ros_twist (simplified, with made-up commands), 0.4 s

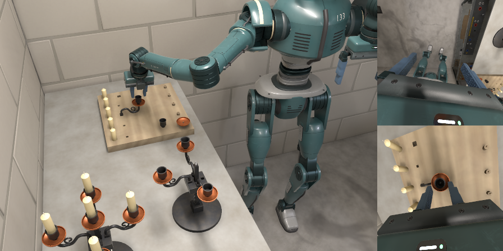R 10 -664 989, -30 -13 -95, -20 98 -7, 39. L 417 -4 1257, 0 0 -100, 0 -100 0, 110. Base. Camera 1214 -563 1780, -77 7 -63, 10 99 -2

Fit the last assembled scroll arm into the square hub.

right_twist: {linear: {x: -0.022, y: -0.009, z: -0.069}, angular: {x: 0.01, y: -0.01, z: 0.00}}
right_gripper: {position: 0.039}
left_twist: {linear: {x: 0.000, y: 0.000, z: 0.000}, angular: {x: 0.00, y: 0.00, z: 0.00}}
left_gripper: {position: 0.110}
cmd_vel: {linear: {x: 0.000, y: 0.000}, angular: {z: 0.000}}
